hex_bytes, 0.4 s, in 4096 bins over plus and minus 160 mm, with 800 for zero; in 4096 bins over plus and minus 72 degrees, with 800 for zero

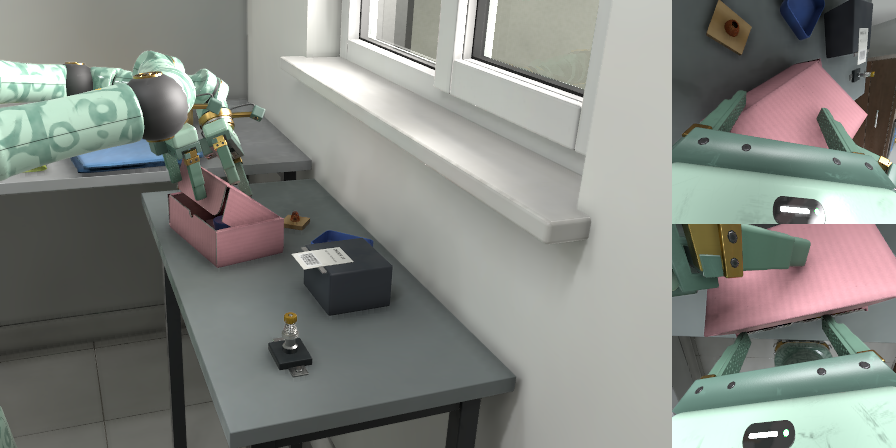R -259 467 1303, 18 98 11, 56 -1 -83, 100. L -169 488 1368, 39 74 -55, -12 -55 -83, 100. Base. Camera 1345, 1 38 92, 100 -4 0

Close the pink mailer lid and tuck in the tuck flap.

7F17F78187FE7FE8081827F68078027F57FB822185800800800
